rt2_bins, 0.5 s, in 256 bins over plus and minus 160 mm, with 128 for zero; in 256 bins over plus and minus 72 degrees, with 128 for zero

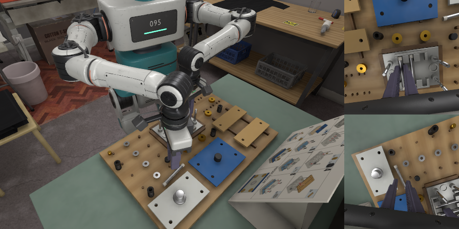R 599 -184 103, 0 0 -100, -97 26 0, 22. L 445 -35 60, 0 1 -100, 21 -98 -1, 11. Base. Camera 890 -369 619, -62 38 -69, 51 86 1

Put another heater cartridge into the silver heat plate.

0 128 128 128 128 128 128 211 128 128 121 128 128 127 203 128 128 128
